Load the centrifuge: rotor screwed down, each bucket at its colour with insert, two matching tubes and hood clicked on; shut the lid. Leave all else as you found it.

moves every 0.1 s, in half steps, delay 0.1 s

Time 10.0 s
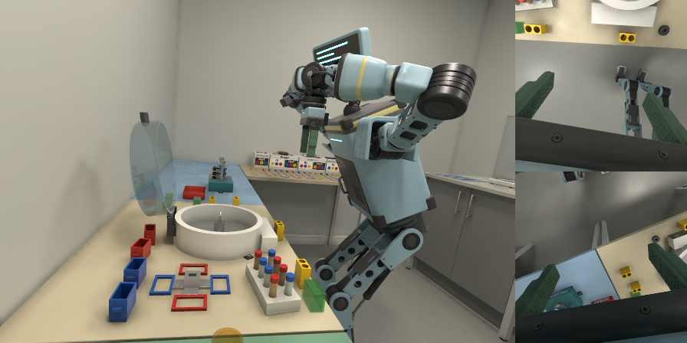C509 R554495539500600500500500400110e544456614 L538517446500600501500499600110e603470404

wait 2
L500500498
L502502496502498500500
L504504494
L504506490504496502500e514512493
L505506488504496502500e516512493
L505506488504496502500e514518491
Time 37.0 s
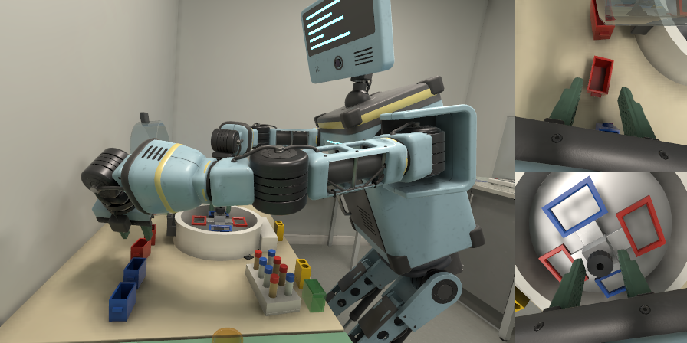C509 R478567448500600500400500498041e501511521 L435572402499581558600500502045e511520358

R500500500500380500500
R500500500500386498500
R500500500500392498500
R500500500500422500500
R500500500500466500478
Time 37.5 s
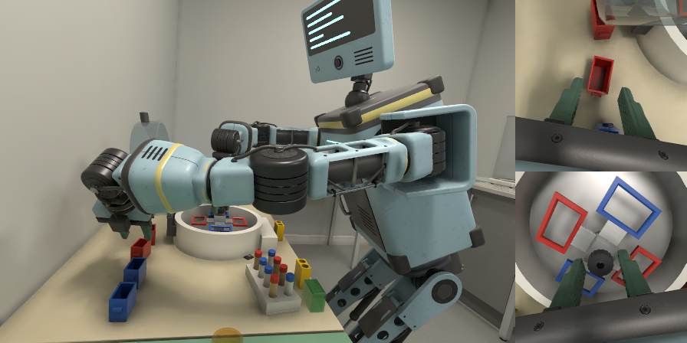C509 R478567448500600500461500408041e501509522 L435572402499581558600500502045e511520358

R500500500500492500500
hold
hold
hold
R500500500500518500500
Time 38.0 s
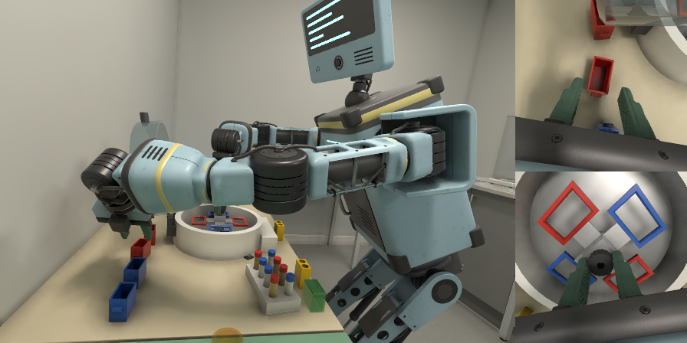C509 R478567448500600500468500405028e501509522 L435572402499581558600500502045e511520358

R500500500500542500500
R500500500500572500500
R500500498500596500500
R500500498500610502500
R500500498500614502500
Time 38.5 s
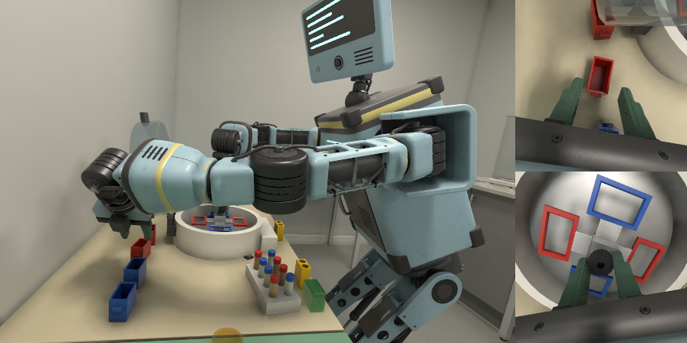C509 R478567448500600500414500448028e501510522 L435572403499581558600500502045e511520358

R500500498500616500500e500498500
R500500498500616500500
R498500498500614502500
R498500498500614502500
R498500498500616502500
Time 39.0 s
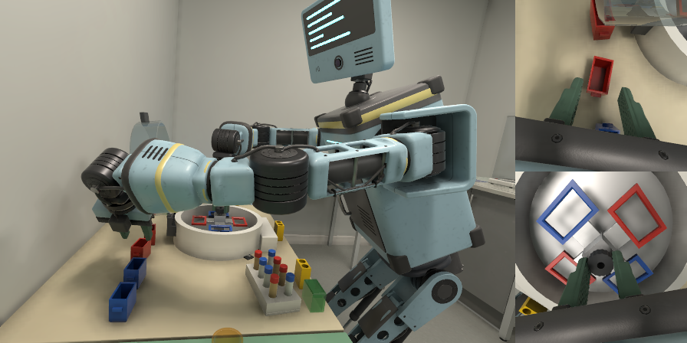C509 R479567448500600501413500550028e501510522 L435572403499581558600500502045e511520358

R498500498500616502500
R496500498500616502500
R496500498500616502500
R496500498500616502500
R496500500502614502500
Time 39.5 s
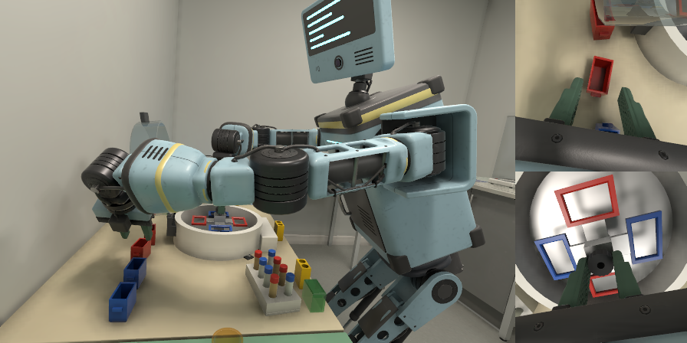C509 R479567448501600500503500600028e502513522 L435572402499581558600500502045e511520358

R496500500502614502500
R496500500502616502500e500500498
R496500500502616502500
R496500502502616502500
R498500502502602500500
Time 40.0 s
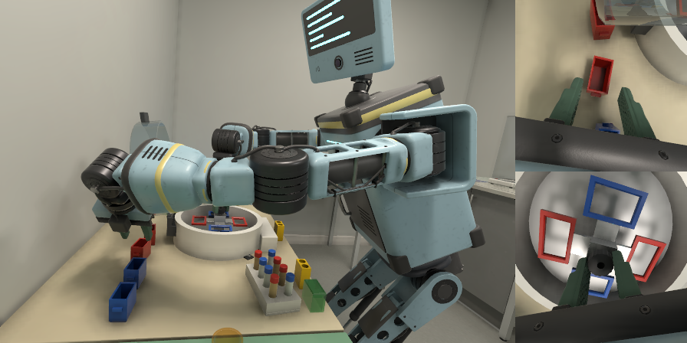C509 R479567448500600500583500555028e502513522 L435572402499581558600500502045e511520358

R498500502502582500500
R498500502502552500500
R498500502502522500500
hold
R498500502500500500500
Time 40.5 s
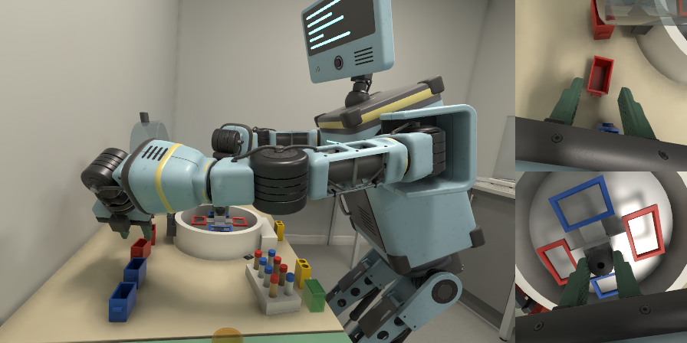C509 R479567448500600500600500506028e502515521 L435572402499581558600500502045e511520358

hold
R498500502500500500513
hold
hold
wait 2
R502500500500472500500
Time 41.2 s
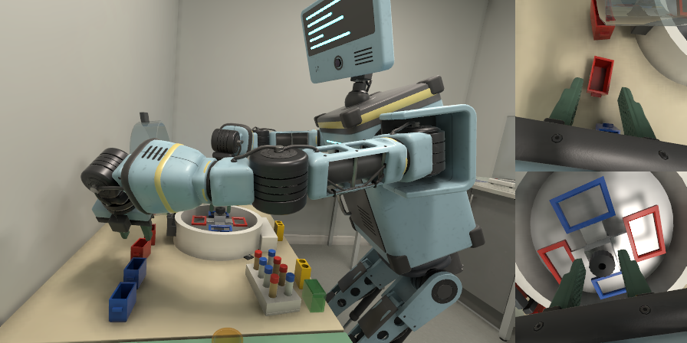C509 R478568448500600500600500506041e502515522 L435572402499581558600500502045e511520358

R502500500500432500500
R500500498500402500500
R500500498500388500500
R500500500500382500500
R500500502500380500500
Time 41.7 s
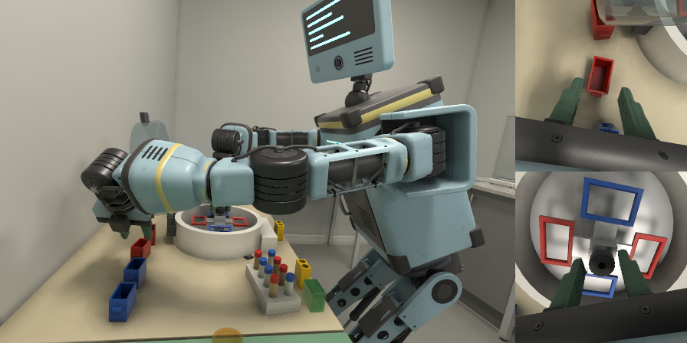C509 R478568448500600500576500565041e502514521 L435572402499581558600500502045e511520358

R500500500500380500500
R500500500500380500500
R500500500500380500500
R500500500500380500500
R500500500500380500500
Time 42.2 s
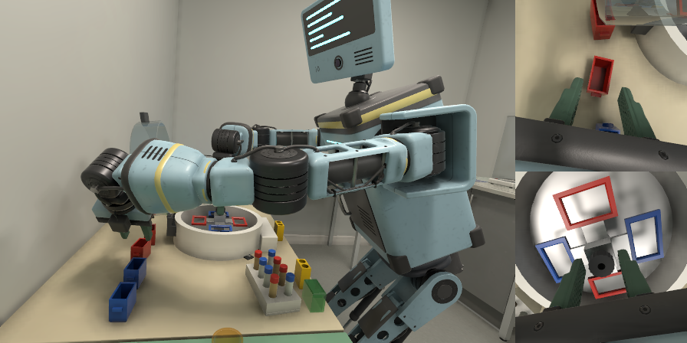C509 R478568448500600500475500597041e501512522 L435572402499581558600500502045e511520358

R500500500500380500500
R500500500500380500500
R500500500500384500500
R500500500500386500500e498488498
R500500500500386500500
